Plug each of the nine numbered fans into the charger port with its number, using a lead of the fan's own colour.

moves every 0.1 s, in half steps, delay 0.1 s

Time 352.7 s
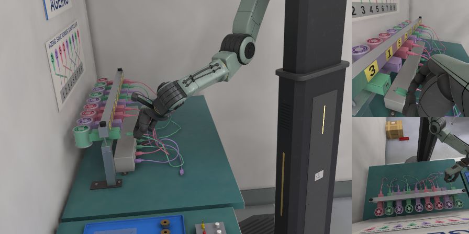C522 R456636553448585500495497600000t523546628i525565631m508554577r486551568e550572583

hold
hold
hold
R497494499502502490500
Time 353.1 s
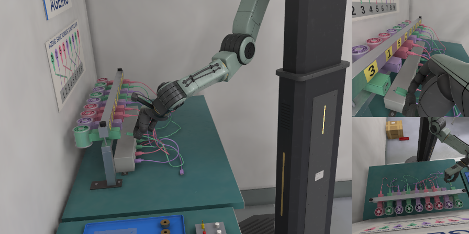C522 R456636554448585500495497600000t523546628i525565631m508554577r486551568e550572583

R495488498507504482500
R492484497508506477500m500499501r500500501
R492486497508506477500
R492486497508506477500
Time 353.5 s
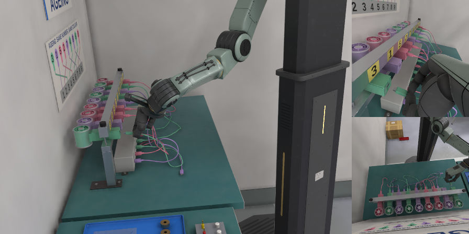C522 R456634553457590505497494600000t522546628i525565631m508554577r486551568e545567579

R493486499507504480500
R493490499503502488500
R494496500m500501499
R494500500m500501500
